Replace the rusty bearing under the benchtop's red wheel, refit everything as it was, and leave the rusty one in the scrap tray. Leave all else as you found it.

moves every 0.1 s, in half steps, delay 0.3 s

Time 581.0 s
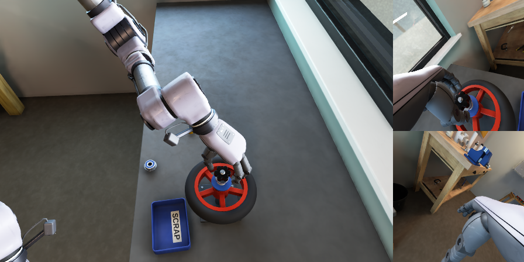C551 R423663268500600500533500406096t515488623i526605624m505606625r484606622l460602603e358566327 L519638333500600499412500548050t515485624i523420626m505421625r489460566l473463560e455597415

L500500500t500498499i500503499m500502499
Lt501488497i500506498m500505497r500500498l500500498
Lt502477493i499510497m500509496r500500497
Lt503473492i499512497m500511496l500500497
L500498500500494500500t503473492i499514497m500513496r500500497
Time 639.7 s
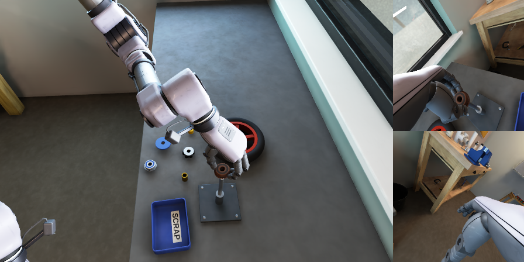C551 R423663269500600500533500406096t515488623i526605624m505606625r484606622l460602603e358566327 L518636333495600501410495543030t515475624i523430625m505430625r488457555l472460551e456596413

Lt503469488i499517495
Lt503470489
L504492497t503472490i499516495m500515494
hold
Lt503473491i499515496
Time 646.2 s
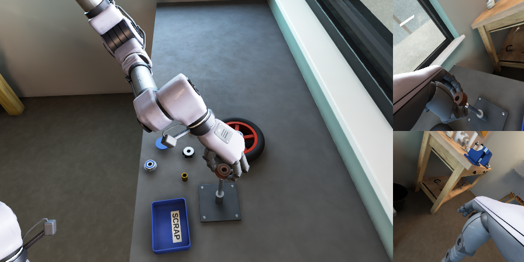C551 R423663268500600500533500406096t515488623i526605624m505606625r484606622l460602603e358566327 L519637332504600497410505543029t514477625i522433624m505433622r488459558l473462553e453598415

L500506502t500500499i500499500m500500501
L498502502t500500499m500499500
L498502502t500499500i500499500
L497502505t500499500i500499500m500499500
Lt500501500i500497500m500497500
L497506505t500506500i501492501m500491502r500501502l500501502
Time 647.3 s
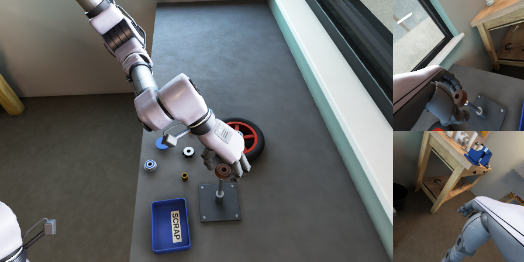C551 R423663268500600500533500406096t515488623i526605624m505606625r484606622l460602603e358566327 L518638333502600499410502543050t515486625i523421625m505421624r489460562l473463556e453598415

L500506500l500500501
Lm500501500
hold
Lt500498500i500502500m500501500
Lt500495500i500505500m500505500
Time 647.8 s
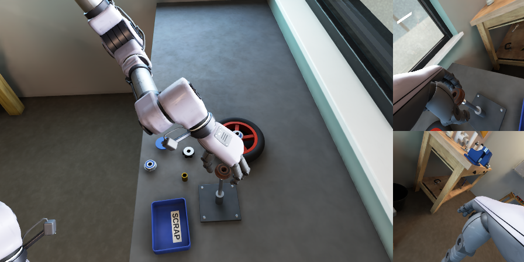C551 R423663268500600500533500406096t515488623i526605624m505606625r484606622l460602603e358566327 L518641333502600499410502543048t515485625i523422625m505422625r489460566l473463559e452598414

Lt500492500i499508500m500508500
Lt500490500i499510500m500510500
Lt500495500i500505500m500505500
Lt500495500i500504500m500505500
Lt500496499m500502500
Lt501485496i499508498m500507498r500500498l500500499
Lt502476492i499513497m500511496r500500497l500500497
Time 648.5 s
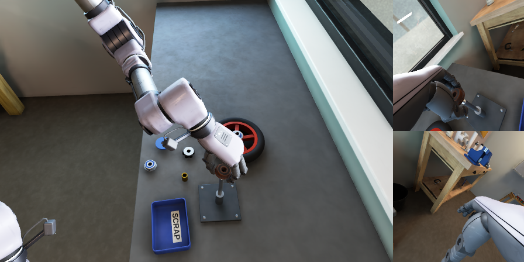C551 R423663268500600500533500406096t515488623i526605624m505606625r484606622l460602603e358566327 L518641333502600499410502543028t515475625i522432625m505432625r489460566l473463559e452598414

Lt502481494i499511497
Lt500493498i499507498m500502499r500500497
Lt500500501i500504499m500498501r500500497l500500498
Lt500501501i500502500m500497502l500500498
Lt500501500m500497501r500499497l500500498
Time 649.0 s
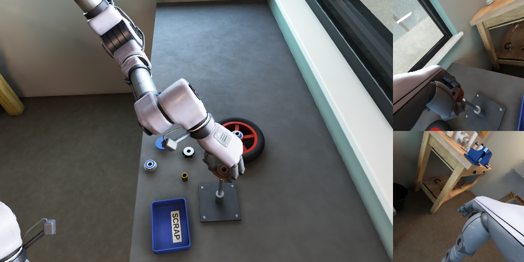C551 R423663268500600500533500406096t515488623i526605624m505606625r484606622l460602603e358566327 L518641333502600499410502543012t516465622i522436625m505440623r489460563l473463556e452598414

Li500502500m500497501l500499498
Lt501500500r500499500l500499499
L502498500i500502499r500500502l500499501
Lt500501500i500501499r500500503l500500502
Li500501500m500499500l500500502
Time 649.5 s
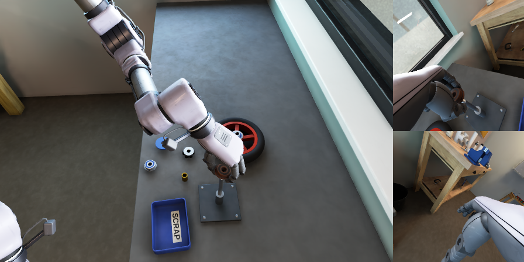C551 R423663268500600500533500406096t515488623i526605624m505606625r484606622l460602603e358566327 L518641333502600499410502543020t515470624i522435625m505436625r488459558l473462554e452598414

Lr500501502l500500502
Lt500496500i500502500m500501500
L500496502t500492499i500504499m500503499r500500499l500500499
L500492502t500493499r500500497l500500498
L500490500502500500500t500495499
L502486498t500498499r500499498l500499498
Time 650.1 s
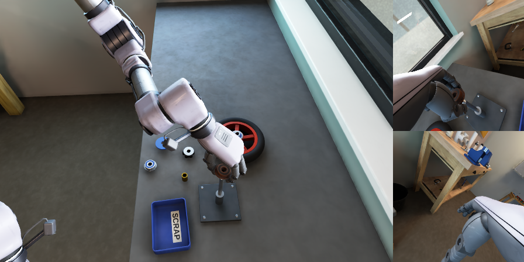C551 R423663268500600500533500406096t515488623i526605624m505606625r484606622l460602603e358566327 L518641333502600499410502543020t515471624i522435626m505436625r489460562l473462556e452598414

L504484497t500499500i500504499m500500501r500499500l500499500
L504482497t500499500r500500501l500500501
L504480497r500500502l500501502
L504480497t500497499m500501499r500501503l500501502
L504480497t500497499
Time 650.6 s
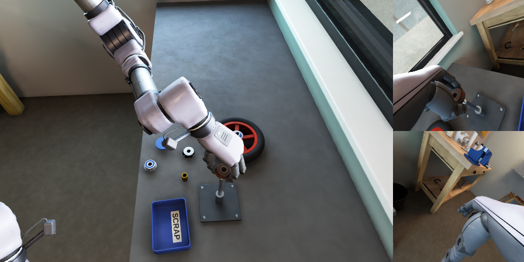C551 R423663268500600500533500406096t515488623i526605624m505606625r484606622l460602603e358566327 L518640333501600500410501543024t515473625i522432626m505435626r488459560l473461554e453598413

Lt501496499i500504499r500500502l500500502
L504480499
Lr500500501
hold
Lt500491499m500504498
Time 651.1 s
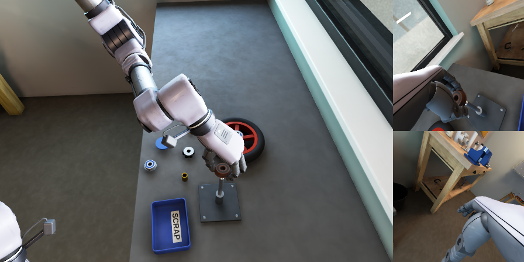C551 R423663269500600500533500406096t515488623i526605624m505606625r484606622l460602603e358566327 L518637333501600500410501543030t515478625i522432626m505433627r489459563l473462557e453598414

L504492499t501490499i499505499l500500499
L504498499t501490498r500500499
L504504499
L502512500t501491498
L500516502
L500520502t501486497i500504499m500503498r500500499l500500499
L500518502t501480496i500504499m500504498r500499497l500500498
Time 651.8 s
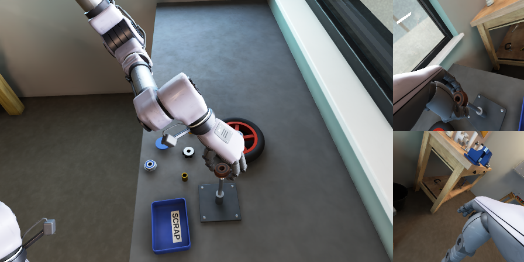C551 R423663269500600500533500406096t515488623i526605624m505606625r484606622l460602603e358566327 L518637333502600500410502543030t515479625i522433626m505434626r489460563l473462557e453598414

L500512502i500506499m500504499
Lr500500497l500500498
Lt501489498i500504499m500501500r500499497l500499498
Lt500492498i500502499m500499500l500499498
L502504502t500493499l500499498
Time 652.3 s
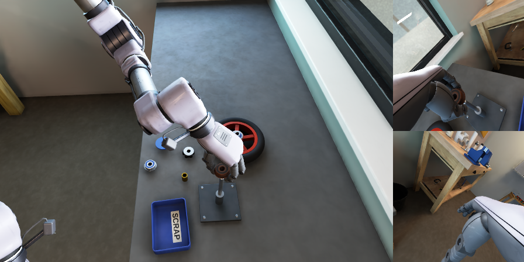C551 R423663269500600500533500406096t515488623i526605624m505606625r484606622l460602603e358566327 L518640333502600499410502543019t515473624i522437625m505439624r488459560l473462555e452598414

Lt500494499i500501500m500498501r500500501l500500499
L502512502t500497499i500501500m500499500r500500501l500500501
L502514502t500499500i500500501m500501500r500501500l500500501
L500512502501498504500t500499500i500499500m500501500r500500499
L500508502501498506500t500501500m500499500
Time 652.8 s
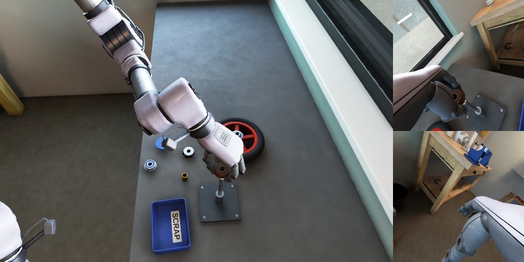C551 R423663268500600500533500406096t515488623i526605624m505606625r484606622l460602603e358566327 L518641333502600499410502543021t515474625i522438625m505438624r488458558l472461552e452598414

L500506502503500506500i500498500
L498502502505500507500t500501500i500498500m500498500
L498500500506500511500t500504500i501494500m500495500r500500501
L500496500507500515500t500507500i501490500m500490501r500501504l500501503
L502494500510500521500t500509500i501488501m500487501r500502506l500501504
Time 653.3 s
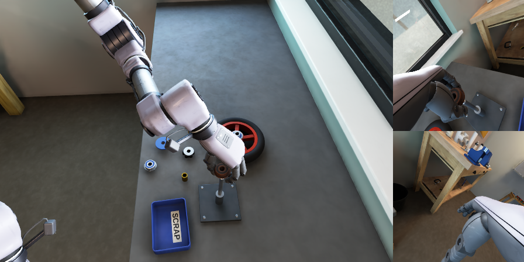C551 R423663268500600500533500406096t515488623i526605624m505606625r484606622l460602603e358566327 L519642333499600500410499543024t515476625i522436625m505437624r488458557l472461553e453598413

L502492500510500525500i501491501m500489501r500502506l500501504
L504488499510500525500i501495500r500501504l500501503
L502488500510500525500r500500503l500501502
L502492500509500519500l500500502
L502496500506500513500i500499500l500500501
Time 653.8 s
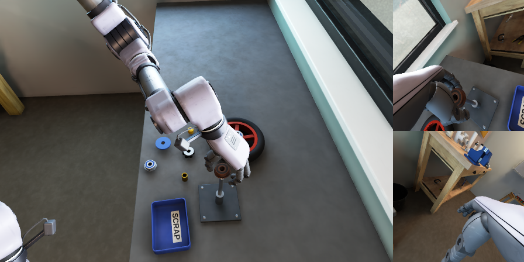C551 R423663268500600500533500406096t515488623i526605624m505606625r484606622l460602603e358566327 L518640333483598507411481542046t515485625i523423626m505423625r489460564l473462557e457595408

hold
L500500500502500502500
hold
hold
hold
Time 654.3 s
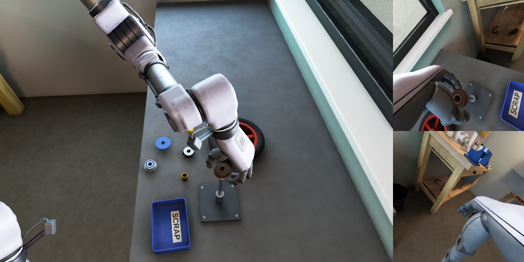C551 R423663268500600500533500406096t515488623i526605624m505606625r484606622l460602603e358566327 L518639333471595513414468540049t515485625i523421625m505422625r489460566l473462559e462591403

hold
hold
L498502500
hold
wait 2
L500496500
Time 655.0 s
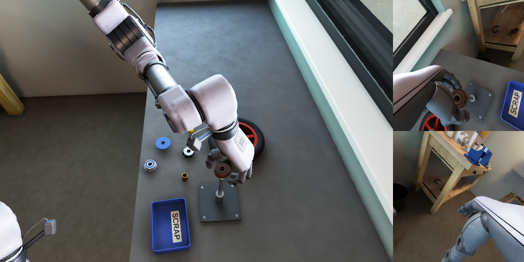C551 R423663268500600500533500406096t515488623i526605624m505606625r484606622l460602603e358566327 L518639333471595514414468540049t515485625i523421625m505422625r489460566l473462559e461591402

L500492498502500502500
L500490498
L498492498502500502500
L498494500
hold
hold
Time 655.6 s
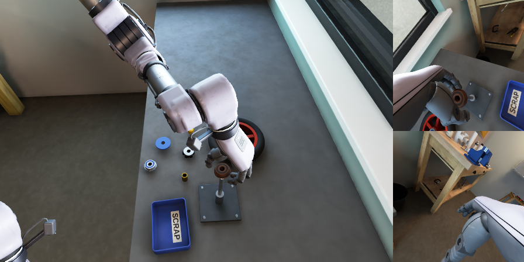C551 R423663268500600500533500406096t515488623i526605624m505606625r484606622l460602603e358566327 L518638333470594515415467540049t515485625i523421625m505422625r489460566l473462559e462591401

Lt500498500i500502500m500502500
Lt500494500i500505500m500506500
Lt500491500i499508500m500509500
Lt500489500i499510500m500510500
Lt500489500i499511500m500510500
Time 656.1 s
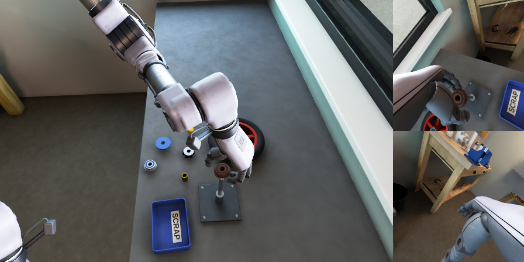C551 R423663268500600500533500406096t515488623i526605624m505606625r484606622l460602603e358566327 L517637333470594515415466540047t515485625i523422625m505423625r489460566l473462559e462591401

Lt500489500i499511500m500505500
Lt501495498i500504499m500503498
Lt503480493i499510496m500510495r500500498l500500498
Lt504467485i499517493m500516492r500500497
Lt503474490i499514495m500512495l500500497
